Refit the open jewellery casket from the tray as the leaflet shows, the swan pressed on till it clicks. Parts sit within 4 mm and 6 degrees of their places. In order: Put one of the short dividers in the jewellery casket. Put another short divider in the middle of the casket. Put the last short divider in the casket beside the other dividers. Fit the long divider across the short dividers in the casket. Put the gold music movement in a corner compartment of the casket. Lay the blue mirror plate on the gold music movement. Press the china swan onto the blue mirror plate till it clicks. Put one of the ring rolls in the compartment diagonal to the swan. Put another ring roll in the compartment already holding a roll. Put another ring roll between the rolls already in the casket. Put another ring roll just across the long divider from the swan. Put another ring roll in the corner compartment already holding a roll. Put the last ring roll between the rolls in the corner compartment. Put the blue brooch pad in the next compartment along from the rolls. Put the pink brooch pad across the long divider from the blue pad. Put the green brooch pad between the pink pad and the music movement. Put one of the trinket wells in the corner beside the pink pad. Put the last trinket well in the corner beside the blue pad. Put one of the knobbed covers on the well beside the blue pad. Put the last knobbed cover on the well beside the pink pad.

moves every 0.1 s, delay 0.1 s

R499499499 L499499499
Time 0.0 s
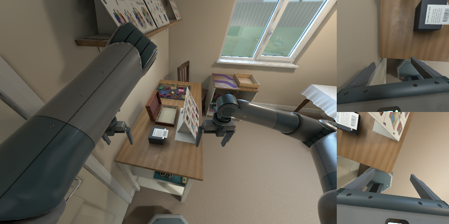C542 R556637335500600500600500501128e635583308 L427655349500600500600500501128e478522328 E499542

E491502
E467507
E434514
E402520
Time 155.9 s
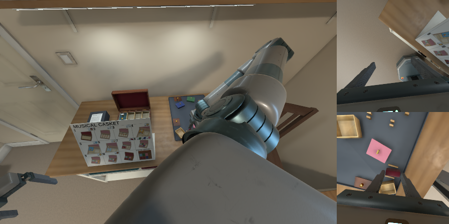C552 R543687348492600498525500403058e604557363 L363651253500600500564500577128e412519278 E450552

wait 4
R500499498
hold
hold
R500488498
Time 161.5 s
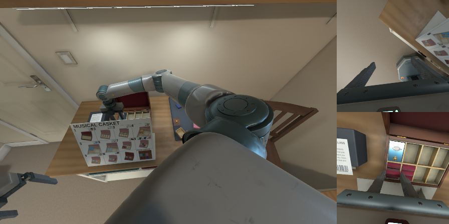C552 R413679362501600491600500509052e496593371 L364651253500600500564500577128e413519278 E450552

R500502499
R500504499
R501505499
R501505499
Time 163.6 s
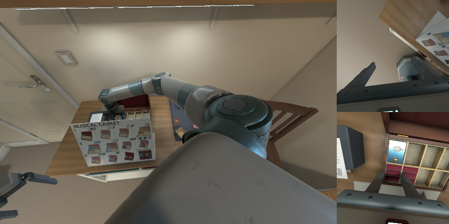C552 R413685362501600492600500509058e495596370 L364651253500600500564500577128e413519278 E450552

R513479503500505500500
R533480509500509500500
R554486517500512500497
R568493521500513500500
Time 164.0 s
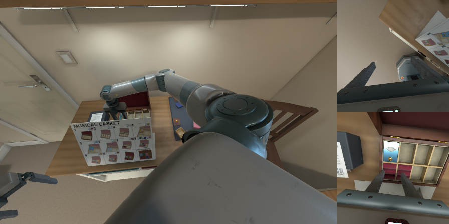C552 R422679365500600493600500501056e506593375 L364651253500600500564500577128e413519279 E450552

R574497523500514500496
R575499523500515500500
R575500523500515500496
R575500523499515500500
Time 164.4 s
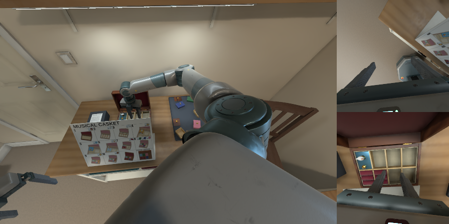C552 R443679373498600493599501486048e524591380 L364651253500600500564500577128e413519278 E450552

R575499523499515500496
R575499523500515500500
R575500523500514500497
R575500524500513500500
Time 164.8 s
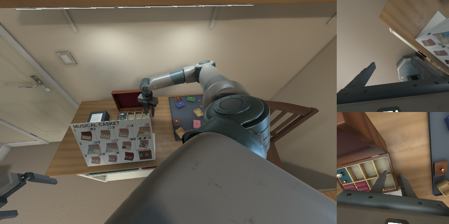C552 R472679382496600493594502466041e556585381 L364651253500600500564500577128e412519278 E450552

R575499525500512500497
R574499525499513500500
R573499527499514501495
R572499531500517501500
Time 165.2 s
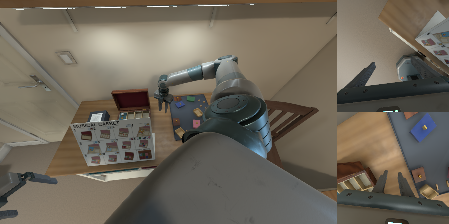C552 R494679390495600493589502454033e572579378 L364651253500600500564500577128e412519278 E450552

R568499537500520501496
R563499544499524500500
R554500549499527500497
R543503549498530499500
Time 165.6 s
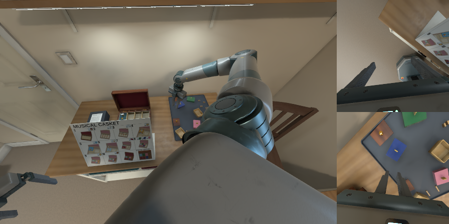C552 R517679404492600494575502434026e587571373 L363651253500600500564500577128e412519278 E450552

R530507541499528499500
R517510525499522499500
R508509511500514500500
R503505503500507500500
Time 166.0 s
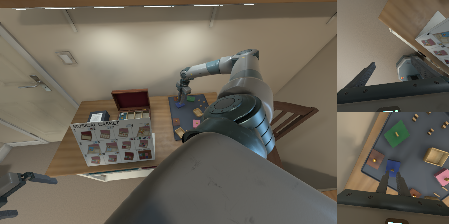C552 R527682416491599494551500414026e588570372 L363651253500600500564500577128e412519278 E450552

hold
R500500499
hold
hold
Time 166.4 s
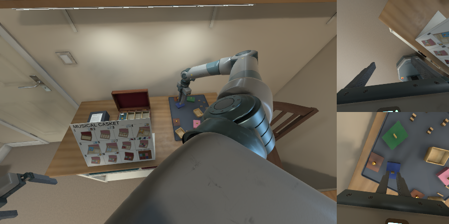C552 R527683417491599494548500412026e588571373 L363651253500600500564500577128e412519278 E450552

R500504499501500500500
R500510499
R500513499
R500512499e491506504
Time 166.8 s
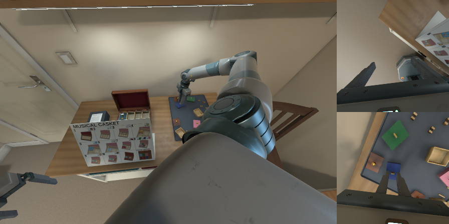C552 R527686417491599495548500412026e587572373 L363651253500600500564500577128e412519278 E450552

R499508499
R499504499
hold
hold
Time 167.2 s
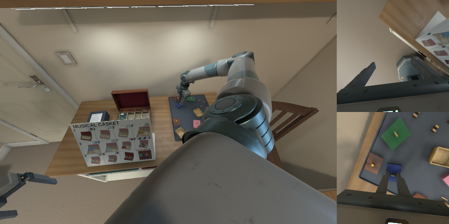C552 R527689417491599495548500412026e586573373 L363651253500600500564500577128e412519278 E450552

hold
R500498499500500500475
hold
hold
R500499498
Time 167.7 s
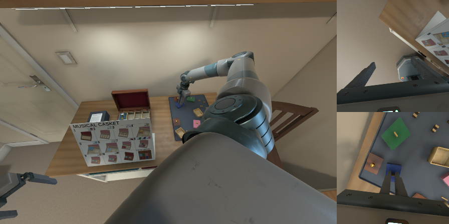C552 R527689417491599495548500412013e586573374 L363651253500600500564500577128e412519278 E450552

hold
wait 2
R501488499
R499477498501499500500
R491467491501492499500
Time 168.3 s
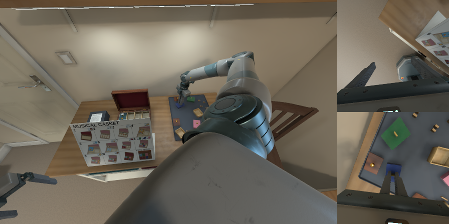C552 R527688417491599495548500412013e586573373 L363651253500600500564500577128e412519278 E450552

R480465481500485499500
R464472468500480499500
R451482458500478499500
R442492450500477499500
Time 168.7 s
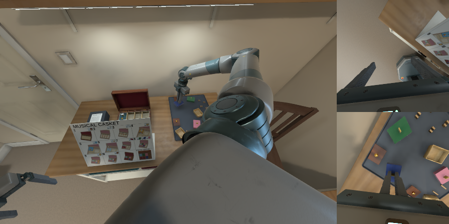C552 R521678412492600495559501420013e588569373 L363651253500600500564500577128e412519278 E450552

R439496449500477499500
R436497450500477500500
R435497451500476500500
R434497454499475500500e447522514
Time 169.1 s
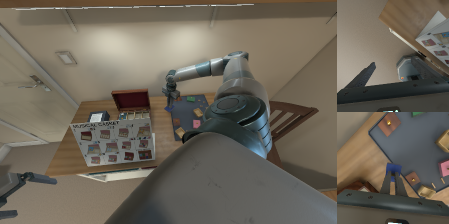C552 R498676394495600493581500441013e575577378 L364651253500600500564500577128e412519278 E450552

R432497456499475500500
R430498460499475500500
R429498462499475500500
R427497465499476501500
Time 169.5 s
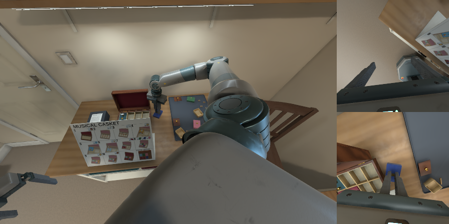C552 R478676381498600491593499465013e560582381 L364651253500600500564500577128e412519278 E450552

R428498466500477501500
R433500469500478501500
R442504473500480501500
R459508481500483501500
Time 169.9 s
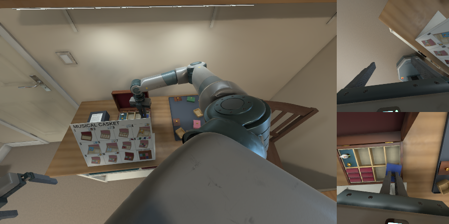C552 R453676370500599490600499492013e536589382 L364651253500600500564500577128e412519278 E450552

R477511488500487501500
R491508494
R497504497
hold
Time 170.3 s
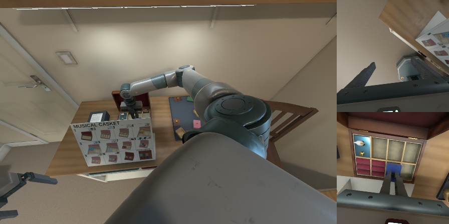C552 R443679365501599489600500509013e525593380 L364651253500600500564500577128e413519278 E450552

hold
hold
hold
R500499499500500499500
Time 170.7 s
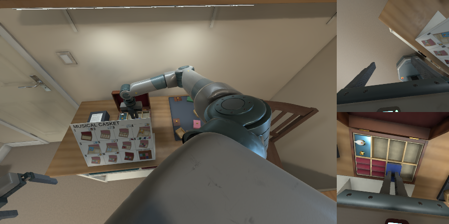C552 R442680365501599490600500509013e524593380 L364651253500600500564500577128e413519278 E450552

R500501499
R500502499
R501504499500499500500
R501505498
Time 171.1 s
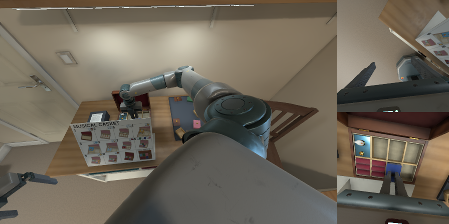C552 R442680365502599489600499509013e524593379 L364651253500600500564500577128e413519278 E450552

R500505498
R500505498500500500500
R500505499
R500506499
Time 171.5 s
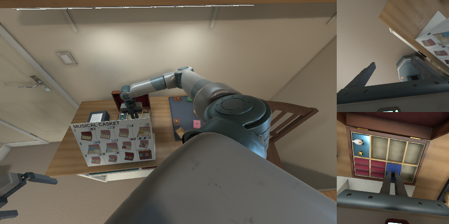C552 R442682365502599489599499510013e524594379 L364651253500600500564500577128e413519278 E450552

R500506499
R500505499
R500505499
R500505498
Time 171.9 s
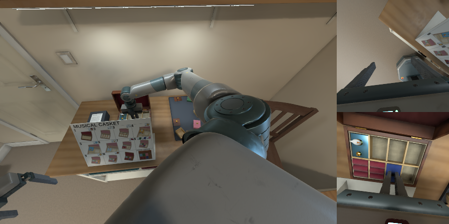C552 R442685365502599489599499510013e523595379 L364651253500600500564500577128e413519278 E450552

R501505498
R501505499
R501505499
hold
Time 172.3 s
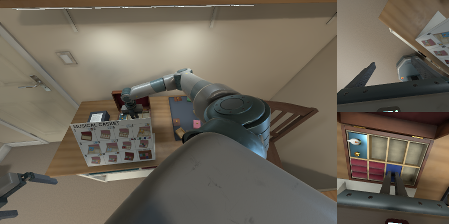C552 R442687365502599489599499510013e523596378 L364651253500600500564500577128e413519278 E450552

R500501499
hold
hold
R500499499500500500510
R500499499500500500506
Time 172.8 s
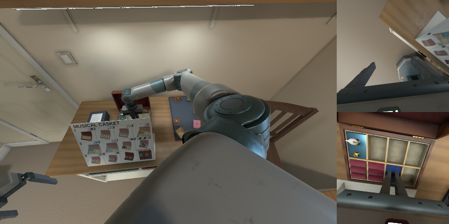C552 R442688365502599489599499510013e523597378 L364651253500600500564500577128e413519278 E450552

hold
R500499498
R500493498
R500483498
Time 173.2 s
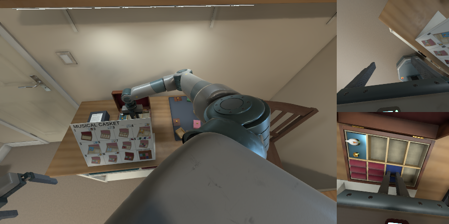C552 R442688365502599489599499510019e523597378 L364651253500600500564500577128e413519278 E450552

R506474500501501500500
R517470503501502500500
R535475507501502500500
R555484512501503500500
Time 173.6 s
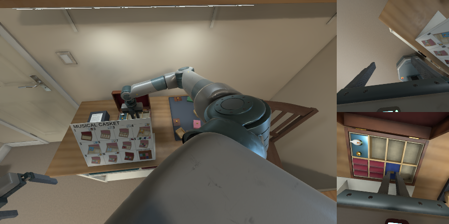C552 R446680366501599490600500509019e529592381 L364651253500600500564500577128e413519278 E450552

R570493513502503500500
R578498512502504499500e569481502
R580500508502504499503e570479498
R580500504502505499500e570477494
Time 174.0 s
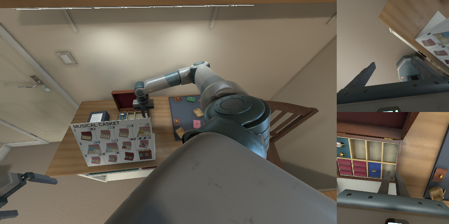C552 R465678370501600492600500506019e547588382 L364651253500600500564500577128e412519278 E450552

R580501500502504500500
R581501498502504500500
R581500496502504500500
R581500494501504499500
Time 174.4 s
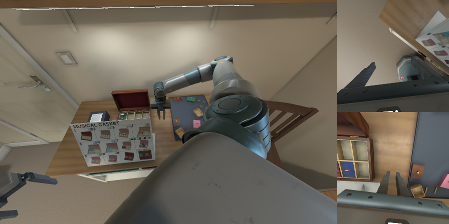C552 R493678371500600495600500500022e571579379 L364651253500600500564500577128e412519278 E450552

R580500493501504499500
R580501492502504500500
R580500492502504500500
R581500492502504500500
